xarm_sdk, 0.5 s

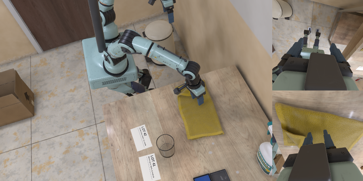R 271 -568 37, 9 -5 -100, 29 -95 7, 40. L 292 -58 167, 0 0 -100, 0 -100 0, 94. Camera 19 -1342 1267, -2 61 -79, 95 -23 -19
right.set_servo_cartesian([271.4, -567.9, 37.4, 175.8, -3.9, 17.1])
right.set_gripper_position(366)
left.set_servo_cartesian([291.7, -57.9, 167.4, 180.0, 0.0, -0.1])
left.set_gripper_position(850)

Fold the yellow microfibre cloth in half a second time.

right.set_servo_cartesian([251.1, -535.5, 26.2, 175.9, -4.0, 16.9])
left.set_servo_cartesian([291.7, -57.9, 167.3, 180.0, 0.0, -0.1])
